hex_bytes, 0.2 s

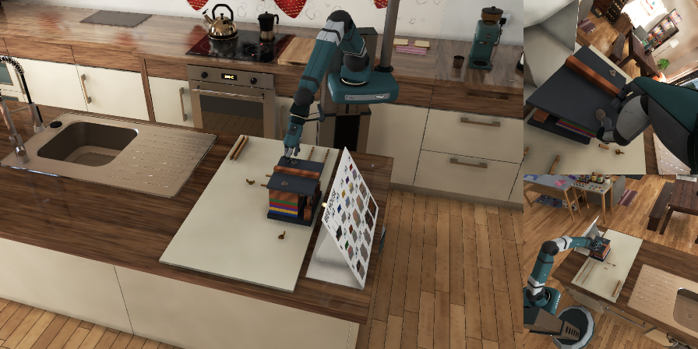R 97 1043 1517, -1 100 2, -49 1 -87, 15, tips 18 26 107, 17 68 108, 7 43 74. Base. Camera 1227, -1 59 81, 100 2 0

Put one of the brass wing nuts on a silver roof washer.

74A80F7BC7FE802849D80800800800800800800800800800800800800
